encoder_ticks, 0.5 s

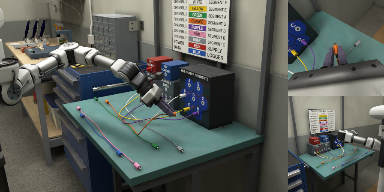R joints -54 102 93 111 113 49 -49, 850 -75 113, 66 -26 -70, -37 -93 0, 14. Torso joints 603. Base. Camera 569 -1188 563, 15 94 -32, 98 -17 -4
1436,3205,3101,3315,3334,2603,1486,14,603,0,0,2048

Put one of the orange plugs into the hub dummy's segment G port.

1434,3232,3106,3289,3408,2733,1269,0,604,0,0,2048
